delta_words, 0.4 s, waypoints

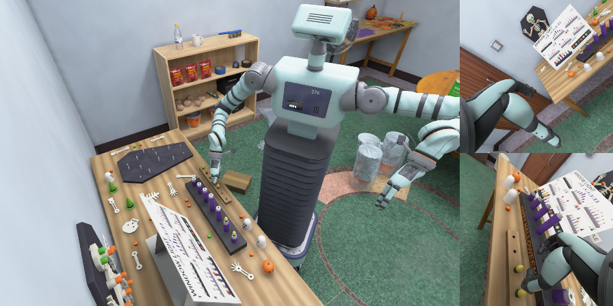R -78 889 836, 1 100 0, -21 0 -98, 21, tips 14 16 91, 14 63 91, 5 37 63. L 452 585 482, 0 100 0, 80 0 60, 81, tips 13 10 103, 18 -89 104, 3 -90 105. Base. Camera 957, -1 65 76, 100 2 0

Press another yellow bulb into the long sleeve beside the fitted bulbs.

R down 20 away 2 tipaway 0 close 1t499500500i500499500m500500500 L right 1 down 1 near 1 tipaway 0 B500500500
